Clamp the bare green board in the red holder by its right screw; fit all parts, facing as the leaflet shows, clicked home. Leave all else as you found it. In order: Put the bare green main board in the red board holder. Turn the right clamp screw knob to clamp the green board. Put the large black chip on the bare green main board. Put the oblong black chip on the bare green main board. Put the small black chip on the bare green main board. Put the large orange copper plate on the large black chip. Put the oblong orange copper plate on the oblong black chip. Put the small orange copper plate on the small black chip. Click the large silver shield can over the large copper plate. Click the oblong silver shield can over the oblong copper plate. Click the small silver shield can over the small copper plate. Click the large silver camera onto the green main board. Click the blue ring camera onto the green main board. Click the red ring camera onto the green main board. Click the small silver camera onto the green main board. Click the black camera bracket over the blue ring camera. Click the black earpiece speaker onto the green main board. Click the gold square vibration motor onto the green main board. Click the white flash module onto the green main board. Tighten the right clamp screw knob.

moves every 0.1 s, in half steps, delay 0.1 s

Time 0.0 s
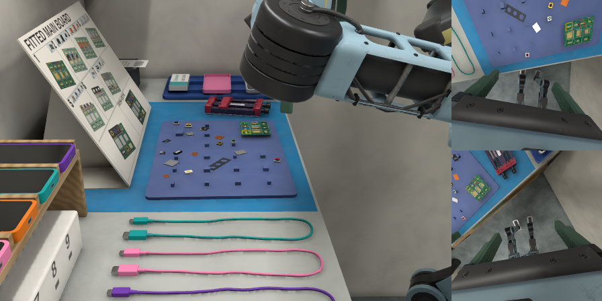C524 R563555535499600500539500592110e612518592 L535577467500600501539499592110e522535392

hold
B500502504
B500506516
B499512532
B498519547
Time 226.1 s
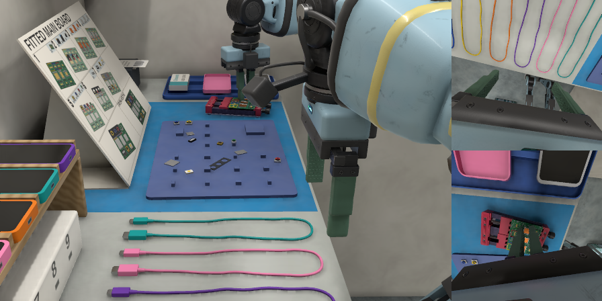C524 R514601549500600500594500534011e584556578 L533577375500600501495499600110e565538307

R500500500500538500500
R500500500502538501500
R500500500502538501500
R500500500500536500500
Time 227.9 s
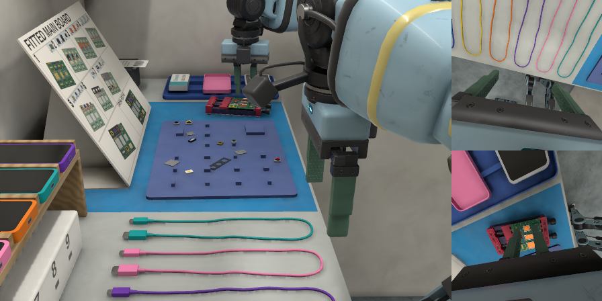C524 R514598549500600500599500484024e584556578 L533577375500600501495499600110e565538307

R474486443500468500521e454500484
R464488423500442500500e438506476
R461498415498422499500e427508467
R460500412498414499500e427510463
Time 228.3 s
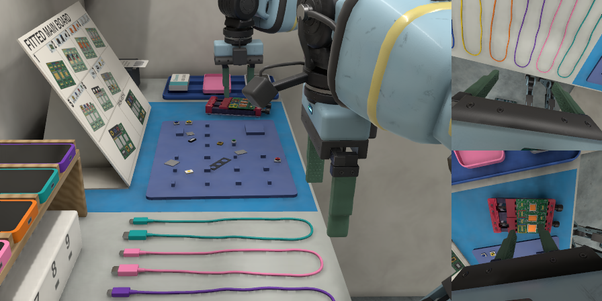C524 R508596536500600500599500516045e576557575 L533577375500600501495499600110e565538307

R460500412500412500500e428508458
R459500411500412500500e428506453
R459500411498412499500e429502448
R459500411497410500500
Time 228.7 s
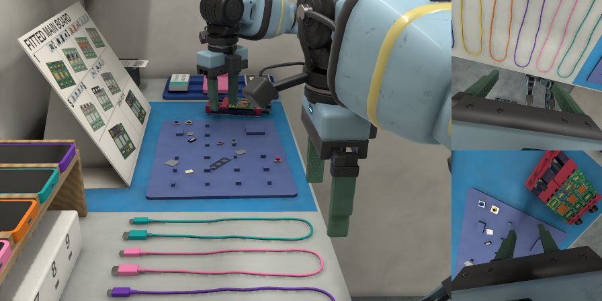C524 R499596517500600500568500573045e560558566 L533577375500600501495499600110e565538307

R460500412499410502500
R460500412500412500500
R460500412500412500500
R460500412498412499500
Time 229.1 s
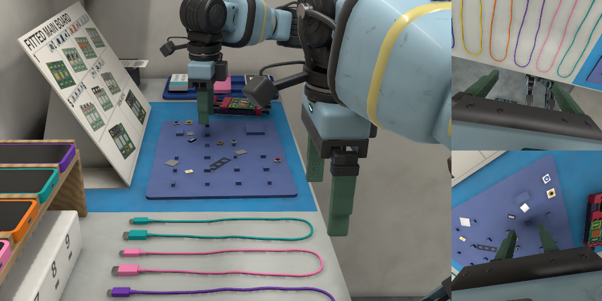C524 R491596498500600500508500600045e545559553 L533577375500600501495499600110e565538307

R460500412498412499500e450492424
R460502412499412502500e456488424
R462500416499416502500e460488422
R466502424500424500500
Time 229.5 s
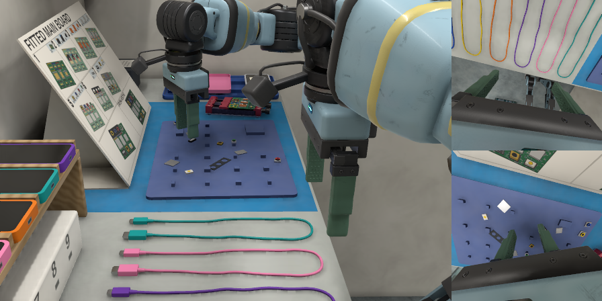C524 R482596478500600500445500584045e534558536 L533577375500600501495499600110e565538307

R470504432500434500500
R477512448499456502500
R485518468499476502500
R491514485
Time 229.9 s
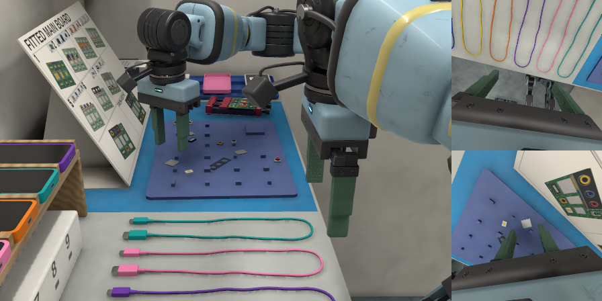C524 R477598465500600500416500555045e529557522 L533577375500600501495499600110e565538307

R497506495500496500500
R500500500
hold
hold
hold
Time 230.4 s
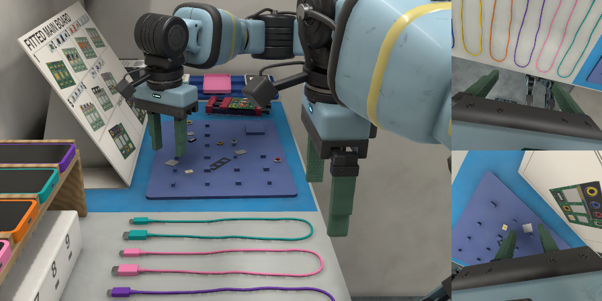C524 R476599464500600500414500552045e528557519 L533577375500600501495499600110e565538307

hold
R503518505499502502482
R505536509499504502500
R505538509
R502526504
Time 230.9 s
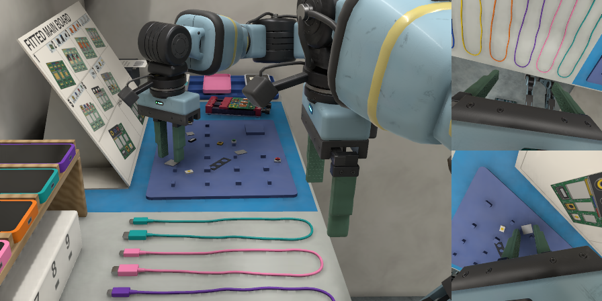C524 R477604465500600500415500553027e529560521 L533577375500600501495499600110e565538307

R502514501
R500504500
hold
hold
R500502500501500498497
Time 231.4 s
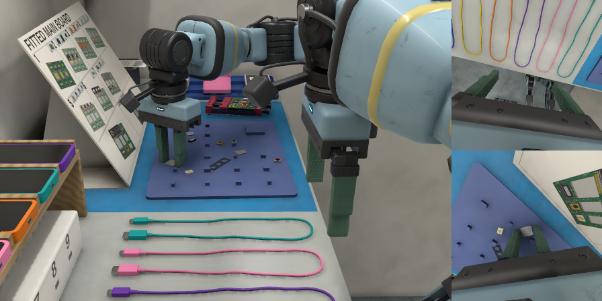C524 R477606466499600499415500553027e529562522 L533577375500600501495499600110e565538307

hold
R500504500500500500497
hold
hold
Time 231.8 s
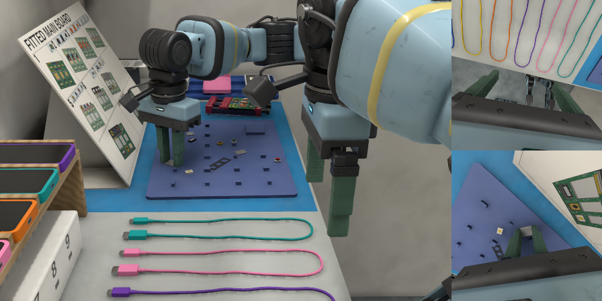C524 R477606466500600500415500553021e529562522 L533577375500600501495499600110e565538307

R500502500500500500497
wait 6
R500500500
R500496500
R500490500
R500484500
R500488500
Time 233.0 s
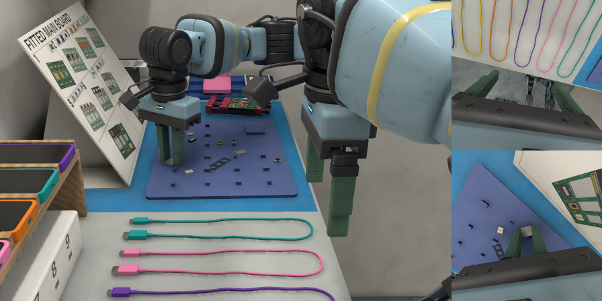C524 R477605466500600499415500553021e529561522 L533577375500600501495499600110e565538307

hold
hold
R508478516500498500500e502484514
R518458538500496500500e510474539
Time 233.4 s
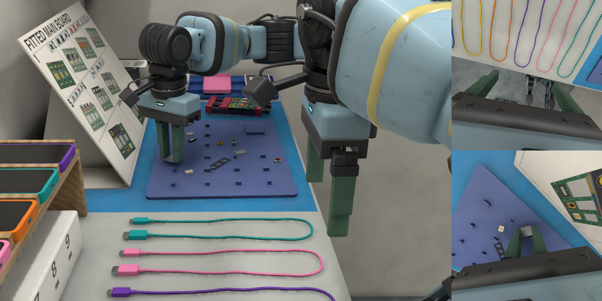C524 R477603466500600500415500553021e529561522 L533577375500600501495499600110e565538307

R533464567500492500500
R547486591501486498500
R552496605500482497500
R553500606498482499500
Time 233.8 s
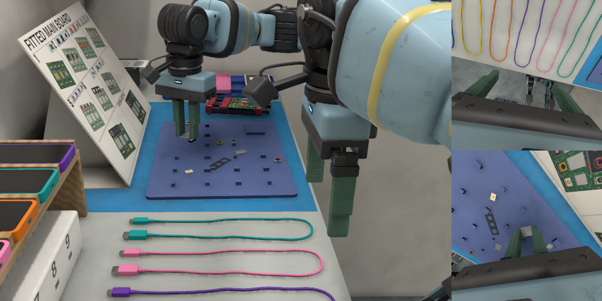C524 R485597482499600500411499546021e534558536 L533577375500600501495499600110e565538307

R553500606500482500500
R554500605501482498500
R553500606500482497500e576494578
R552500605500482497500e582490573
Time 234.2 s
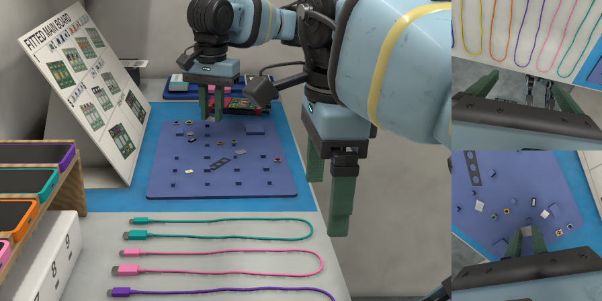C524 R496597505499600500406499534021e548559556 L533577375500600501495499600110e565538307

R551500602501482498500e581490565
R551500597500482500500e585492557
R544500586498486499500
R537500573498488499500
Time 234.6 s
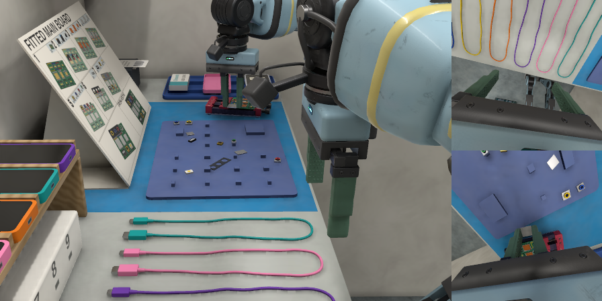C524 R507597527499600500402499521021e566557570 L533577375500600501495499600110e565539307

R527512552501492498500
R517516534
R508512516
hold
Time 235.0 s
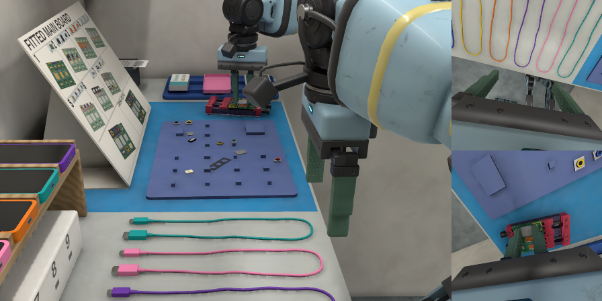C524 R512599536500600500401500516021e577556576 L533577375500600501495499600110e565538307

hold
hold
R500500500500498500500
hold
hold
